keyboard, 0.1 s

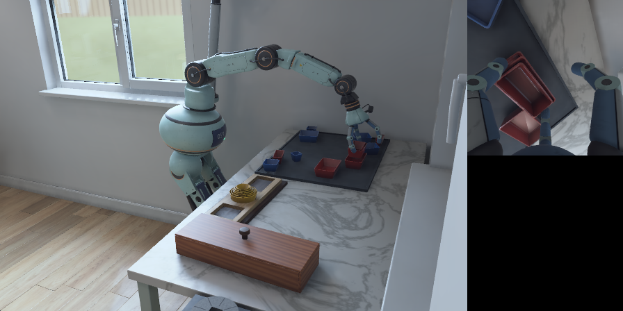R 514 593 1618, 33 93 -18, 2 -19 -98, 113, tips 0 -71 147, 47 27 148, -59 35 147. Base. Camera 700, -1 36 93, 100 4 0

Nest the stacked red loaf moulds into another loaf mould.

> x3
